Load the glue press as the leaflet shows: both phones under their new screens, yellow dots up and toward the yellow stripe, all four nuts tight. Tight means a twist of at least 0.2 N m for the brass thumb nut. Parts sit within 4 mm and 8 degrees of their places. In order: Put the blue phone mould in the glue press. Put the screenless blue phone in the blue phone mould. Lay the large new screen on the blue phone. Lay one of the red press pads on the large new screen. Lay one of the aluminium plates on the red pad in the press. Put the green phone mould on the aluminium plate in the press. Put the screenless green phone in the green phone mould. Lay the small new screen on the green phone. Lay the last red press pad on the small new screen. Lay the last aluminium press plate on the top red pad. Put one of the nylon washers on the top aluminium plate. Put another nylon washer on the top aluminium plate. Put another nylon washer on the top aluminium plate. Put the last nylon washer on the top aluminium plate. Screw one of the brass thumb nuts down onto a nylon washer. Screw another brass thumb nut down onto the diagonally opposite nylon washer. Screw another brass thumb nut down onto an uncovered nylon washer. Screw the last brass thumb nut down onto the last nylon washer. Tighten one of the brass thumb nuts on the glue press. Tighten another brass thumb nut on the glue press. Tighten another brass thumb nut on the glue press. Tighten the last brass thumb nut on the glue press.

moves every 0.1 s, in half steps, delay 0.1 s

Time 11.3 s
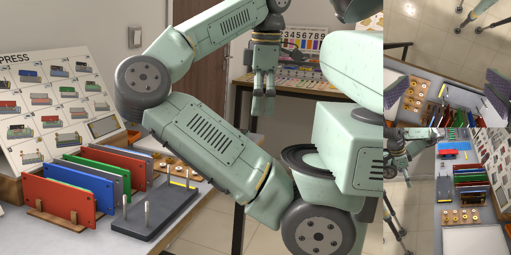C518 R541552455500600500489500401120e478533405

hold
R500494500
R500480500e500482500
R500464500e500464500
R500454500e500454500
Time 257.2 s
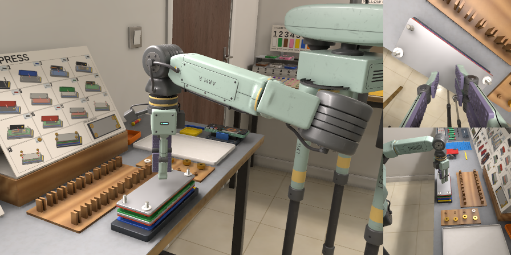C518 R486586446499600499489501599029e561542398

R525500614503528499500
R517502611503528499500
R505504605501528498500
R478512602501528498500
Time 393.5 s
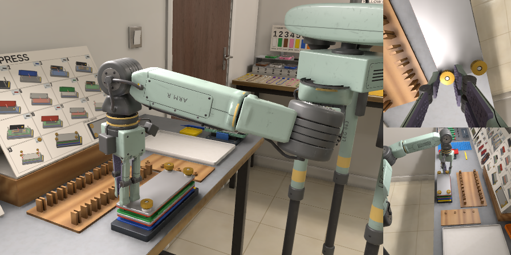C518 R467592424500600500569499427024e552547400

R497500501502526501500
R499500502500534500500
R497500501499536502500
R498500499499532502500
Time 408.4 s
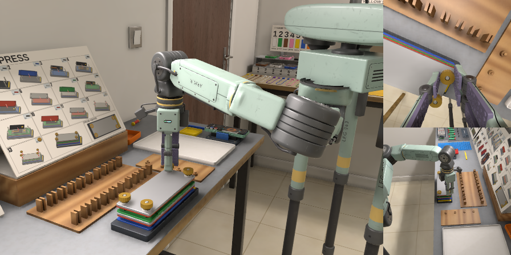C518 R488592465500600500515500599024e550545401

R500500500500614500500e500500500
R500500500500610500500e500500500
R499500502500614500500e502492501
R499500502500614500500
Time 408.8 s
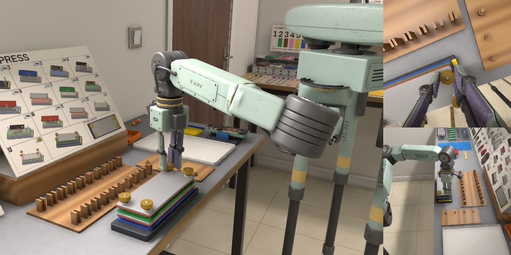C518 R488592465500600500582500557024e550546401

R500500500500612500500e500500500
R502500501500614500500e500500500
R502500501500614500500e500502500
R502500501500612500500e502496501
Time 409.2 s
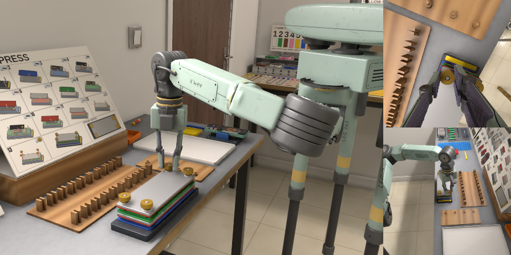C518 R488592465500600500598500480024e550545401

R502500501500614500500
R502500501500608500500e500500500
R502500501500588500500e504488501
R502500501500562500500
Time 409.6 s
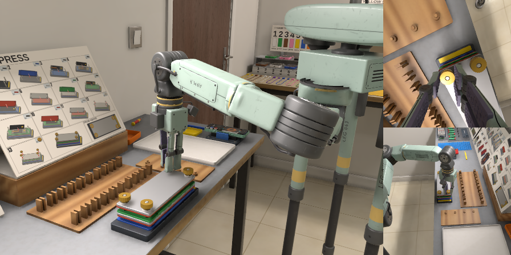C518 R488592466500600500555500417024e550546401

R502500501500548500500
R500500500500542500500
R500500500500528500500
hold
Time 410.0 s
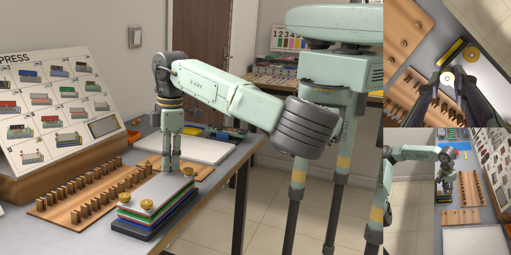C518 R488592466500600500526500403024e550546401

hold
R500500500500514500500
R500500500500528500500
R500500500500534500500e504488501
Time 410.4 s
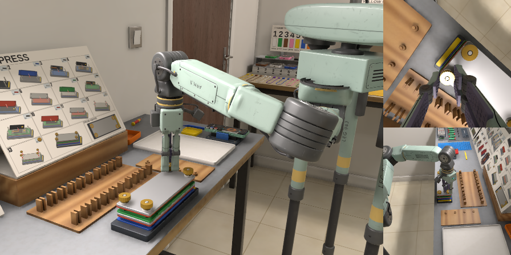C518 R488592466500600500518500402024e549547401

R500500500500534500500e509472503
R500500500500532500500
R498500499500528500500
R500500500500524500500
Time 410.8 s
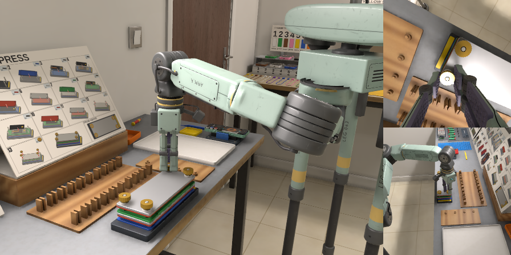C518 R488592466500600500498500400024e550544402

R500500500500518500500
R500500500500512500500
hold
hold
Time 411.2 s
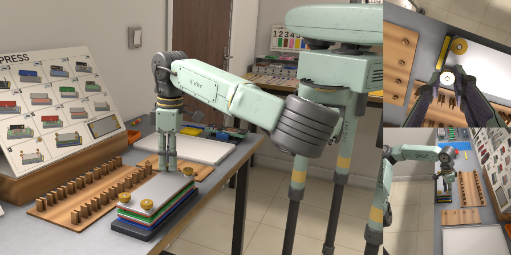C518 R488592466500600500485500401024e550546401

R500500500500514500500
R500500500500524500500
R500500500500520500500
hold
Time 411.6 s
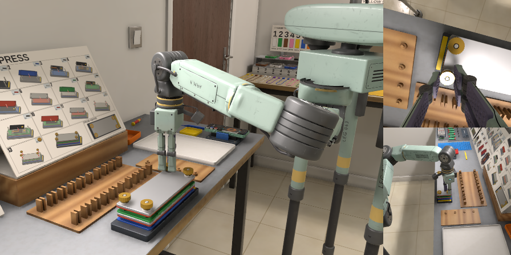C518 R488592466500600500475500403024e550546401

hold
R500500500500514500500
R500500500500524500500
R500500500500520500500
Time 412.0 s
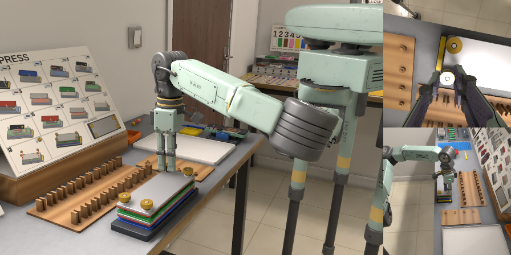C518 R488592466500600500469500405024e549547401

hold
hold
R500500500500514500500
R500500500500524500500
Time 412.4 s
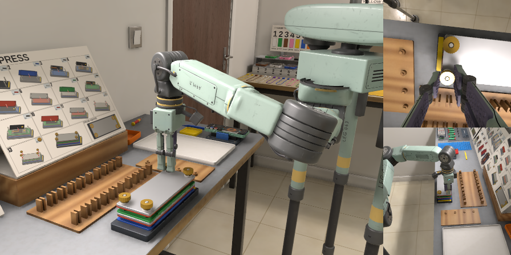C518 R488592466500600500463500407024e549548401

R500500500500520500500
hold
hold
R499500502500514500500
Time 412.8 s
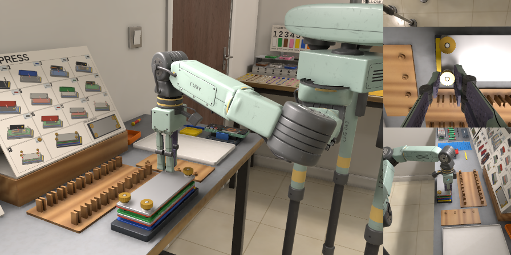C518 R488592466500600500454500411024e549549401

R499500502500524500500
R500500500500520500500
hold
hold
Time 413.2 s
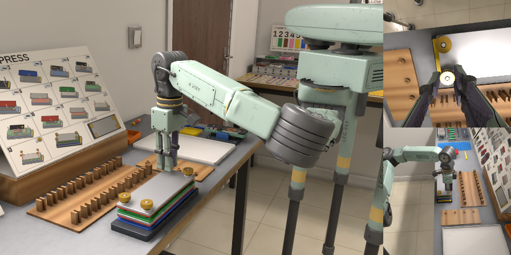C518 R488592466500600500445500417024e548550401

R500500500500502500514
R500500500500502500507
hold
hold
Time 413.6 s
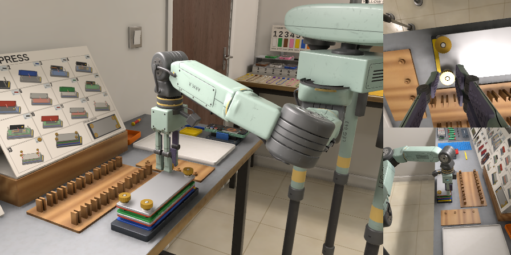C518 R488592466500600500444500417030e548550401

R500500500500494500500
R500500500500460500500
R500500500500424500500
R500498500500406500500e514462503
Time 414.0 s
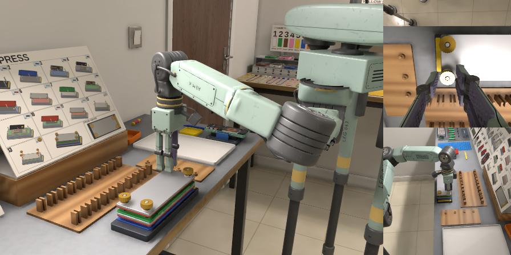C518 R488592466500600500461500408031e549549401

R500498500500402500500
R500500500500402500500
R500500500500410500481
R500500500500460500500
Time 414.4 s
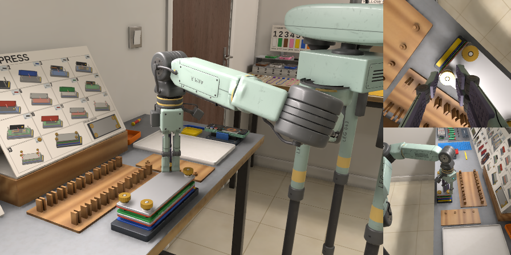C518 R488592466500600500522500403031e551541402

R500500500500512500500
R500500500502540501500
R500500500500544500500
R500500500500538500500
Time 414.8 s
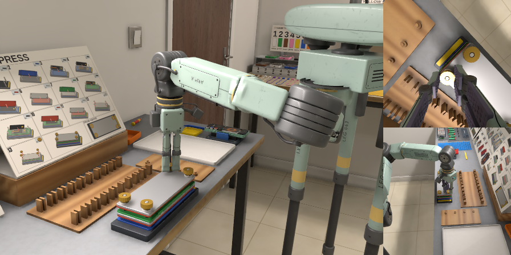C518 R488592466500600500528500404025e551541402

R500500500500532500500
R500500500500520500500
hold
hold
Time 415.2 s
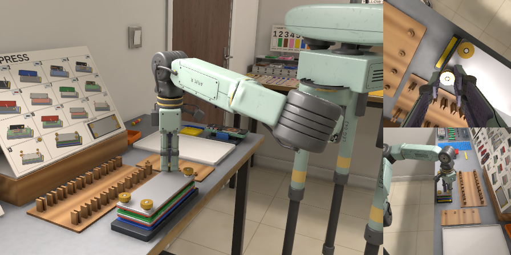C518 R488592466500600500507500400024e551543402

R500500500500514500500
R500500500500524500500
R498500499500520500500
R500500500500510500500
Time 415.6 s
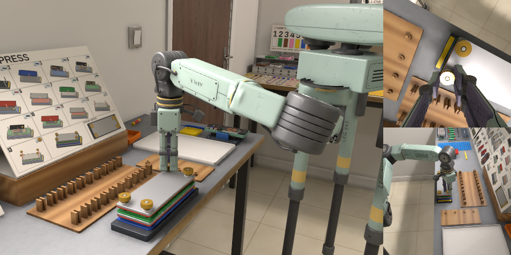C518 R488592466500600500497500400024e550544402

hold
hold
R500500500500512500500
R500500500500524500500
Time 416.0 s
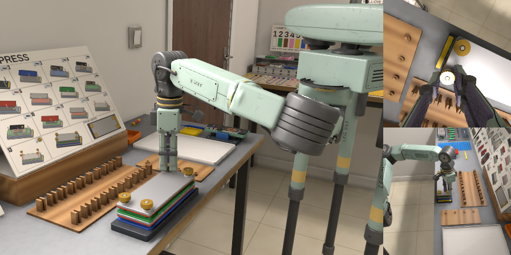C518 R488592466500600500495500400024e550545402

R500500500500520500500
hold
hold
R500500500500514500500
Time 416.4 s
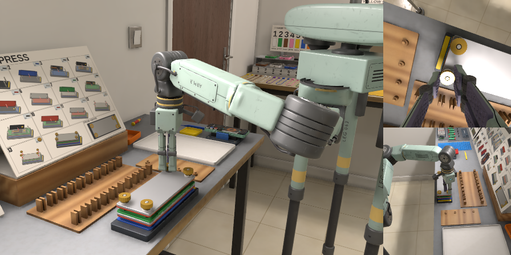C518 R488592466500600500484500401024e550546401

R500500500500524500500
R500500500500520500500
hold
hold
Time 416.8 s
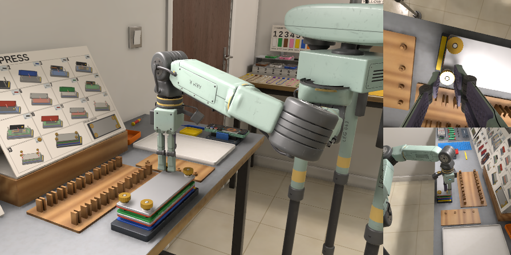C518 R488592466500600500474500404024e549547401

R500500500500514500500
R500500500500524500500
R500500500500520500500
hold
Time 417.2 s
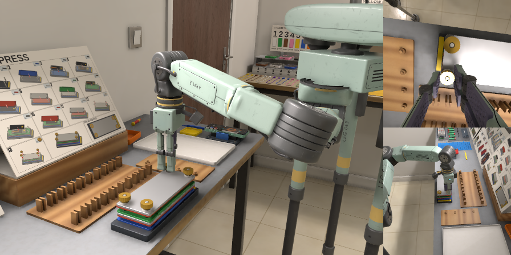C518 R488592466500600500466500406024e549548401

hold
R500500500500514500500
R500500500500524500500
R500500500500520500500
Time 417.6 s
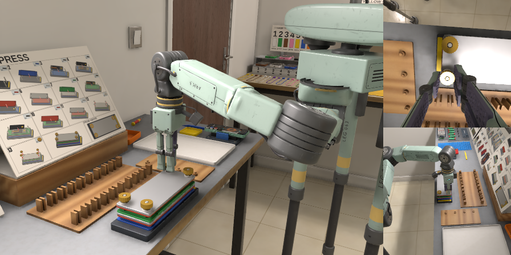C518 R488592466500600500458500409024e549548401

hold
hold
R499500502500514500500
R499500502500524500500
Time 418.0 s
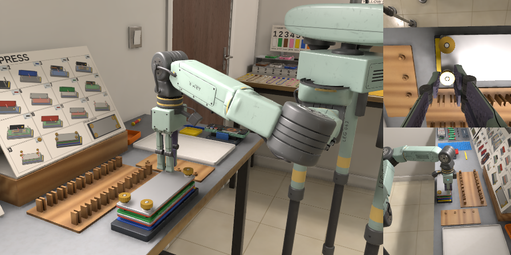C518 R488592466500600500453500412024e549549401

R500500500500518500500
R500500500
hold
hold
R500500500500502500514
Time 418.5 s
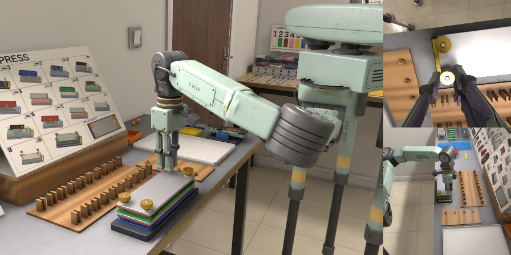C518 R488592466500600500444500417024e548550401

R500500500500502500507
hold
hold
R500500500500478500500
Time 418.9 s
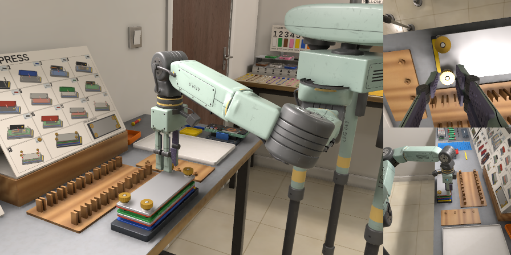C518 R488592466500600500443500418031e548550401

R500500500500440500500
R500500500500412500500
R500500500500402500500e514462503
R500500500500402500500
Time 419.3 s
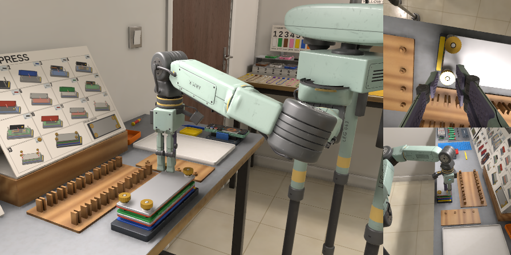C518 R488592466500600500477500403031e549547401

R500500500500400500500
R500498500500432500481
R500498500500486500500
R500500500502528501500
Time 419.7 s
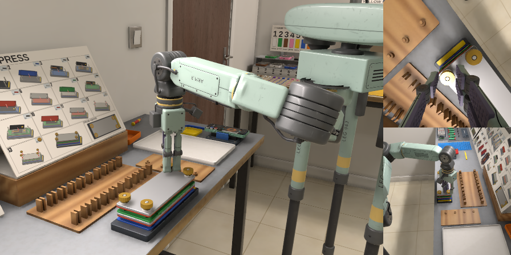C518 R488592466501600500540500408030e551540402

R500502500502544501500
R500502500500542500500
R500500500500536500500
R500500500500526500500
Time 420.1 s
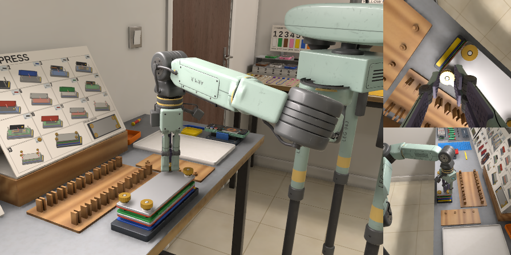C518 R488592466500600500517500402024e551542402

hold
hold
R498500499499504502500
hold
